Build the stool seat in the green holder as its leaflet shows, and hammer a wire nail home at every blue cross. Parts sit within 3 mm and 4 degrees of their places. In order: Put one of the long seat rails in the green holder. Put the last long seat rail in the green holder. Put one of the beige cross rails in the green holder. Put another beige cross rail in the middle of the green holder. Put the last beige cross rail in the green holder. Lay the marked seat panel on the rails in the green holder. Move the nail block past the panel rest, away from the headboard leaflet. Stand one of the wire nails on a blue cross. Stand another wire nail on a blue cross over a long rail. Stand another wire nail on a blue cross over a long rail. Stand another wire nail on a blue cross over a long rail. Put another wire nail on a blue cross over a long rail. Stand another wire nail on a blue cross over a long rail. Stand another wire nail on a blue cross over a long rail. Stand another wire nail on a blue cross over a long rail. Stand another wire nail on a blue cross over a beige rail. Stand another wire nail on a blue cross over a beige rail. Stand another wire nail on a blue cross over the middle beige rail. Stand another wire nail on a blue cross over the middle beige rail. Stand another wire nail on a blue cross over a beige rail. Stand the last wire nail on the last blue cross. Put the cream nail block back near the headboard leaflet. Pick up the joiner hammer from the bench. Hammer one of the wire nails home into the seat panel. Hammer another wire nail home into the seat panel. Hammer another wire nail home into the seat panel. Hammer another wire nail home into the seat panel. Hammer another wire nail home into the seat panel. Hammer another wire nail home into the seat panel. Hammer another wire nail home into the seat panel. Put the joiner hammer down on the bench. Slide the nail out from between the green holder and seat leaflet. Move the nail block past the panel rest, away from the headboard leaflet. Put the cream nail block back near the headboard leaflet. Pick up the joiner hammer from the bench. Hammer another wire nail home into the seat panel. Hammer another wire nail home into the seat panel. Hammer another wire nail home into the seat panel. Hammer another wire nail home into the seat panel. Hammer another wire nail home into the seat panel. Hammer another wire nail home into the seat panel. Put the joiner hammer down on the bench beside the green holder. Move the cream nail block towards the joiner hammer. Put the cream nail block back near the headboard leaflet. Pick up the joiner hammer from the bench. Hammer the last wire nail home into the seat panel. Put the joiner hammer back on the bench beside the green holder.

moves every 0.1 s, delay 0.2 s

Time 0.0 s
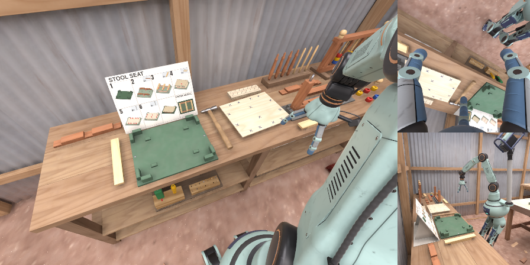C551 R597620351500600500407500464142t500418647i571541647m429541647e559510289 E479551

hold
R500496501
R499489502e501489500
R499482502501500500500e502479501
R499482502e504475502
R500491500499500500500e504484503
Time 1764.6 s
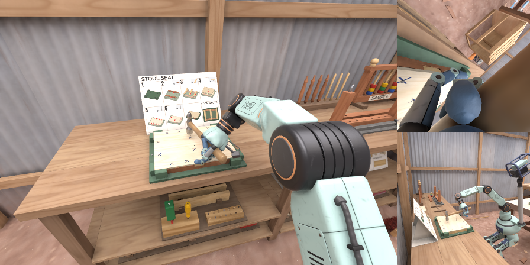C533 R496604366437570466441429463027t500499636i484489579m539478559e544541303 E486533

hold
R503454501517496501500
R505428502525493502500
R500503496501500499500
R494595495472509497500i529523442
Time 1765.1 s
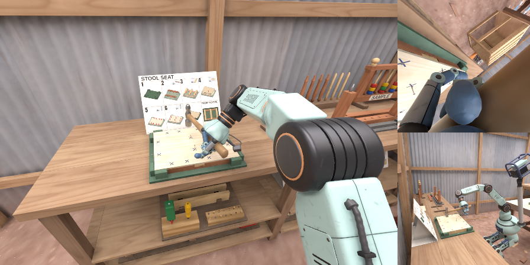C533 R496591366438573472443434452027t500499636i484489579m539478559e544537299 E486533

R497538502490503499500
R506421504527493503500
R502460497509496500500
R495574495475507497500
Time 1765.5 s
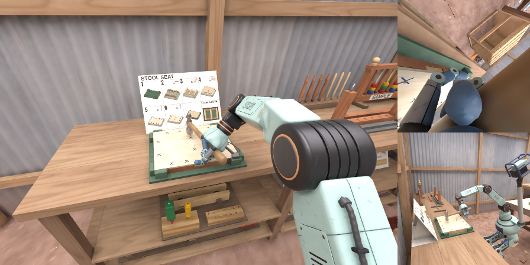C533 R496599366438572471442432456027t500499636i484489579m539478558e544539301 E486533

R496556502482505498500
R505435505521493502500
R504443498514494501500
R497554495481505498500
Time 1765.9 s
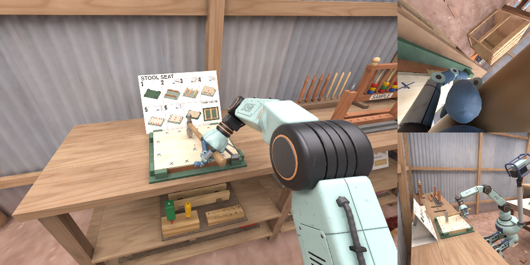C533 R496602365438572469440431459027t500499636i484489579m539478559e544540301 E486533

R495571500477506498500i529523442
R502461504512496502500
R506430498520494501500
R499526495491503498500
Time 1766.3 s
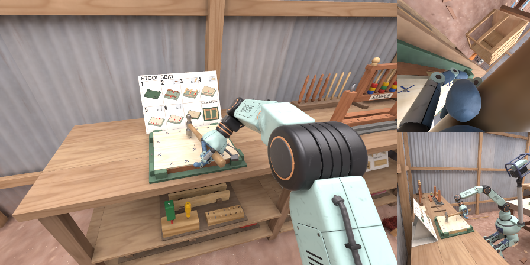C533 R496605365438571467440430461027t500499636i484489579m539478558e544541302 E486533

R494580498475507497500
R500489504504498501500
R507422500523493502500
R500503497496500499500
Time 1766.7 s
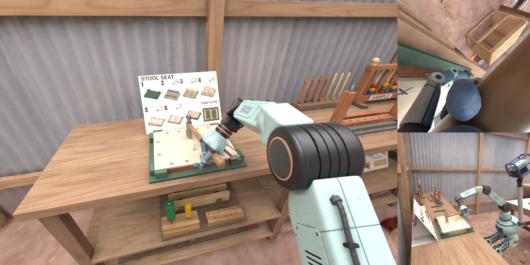C533 R495607365438571467440429462027t500499636i484490579m539478559e544542302 E486533

R495584497473508497500
R499513503496501500500
R507417502526492502500
R500479498503498500500
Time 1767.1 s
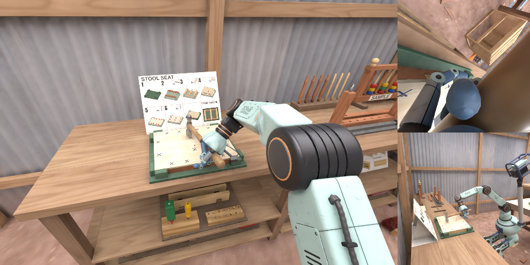C533 R495609365437570466440429464027t500499636i484490578m539477560e544542303 E486533

R495582495472508496500
R498537502488503499500
R506421505525492503500
R502459498508496500500
